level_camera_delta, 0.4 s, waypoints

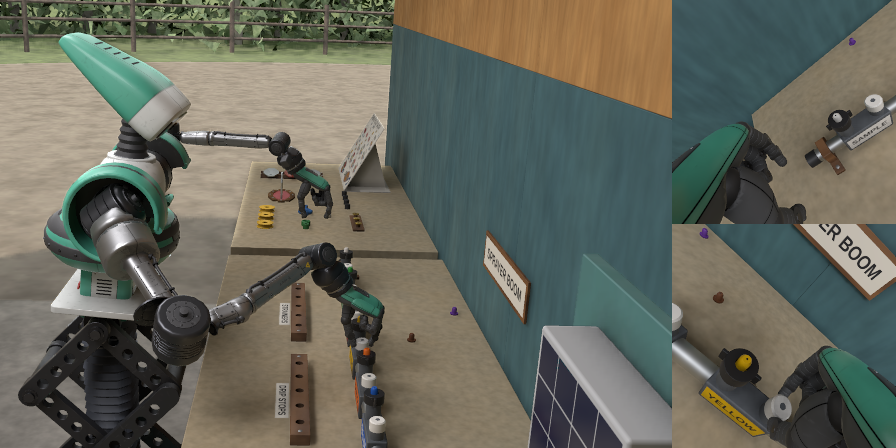R 86 699 1531, 1 100 1, 99 -1 17, 11, tips 14 28 124, 15 64 125, 6 45 63, -10 43 56, -22 42 51. L -32 604 2165, 0 100 1, -100 0 -6, 30, tips 15 -16 124, 15 -78 125, 6 -44 74, -10 -40 66, -21 -39 59. Base. Camera 1632, 1 28 96, 100 -4 0

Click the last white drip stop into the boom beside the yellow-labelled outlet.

R500515500500500501489t506540480i508462480m500500500r500500499l500499500 L501501500500500500501t500500500i499500500m500500500r500500500l500500500 B500500500
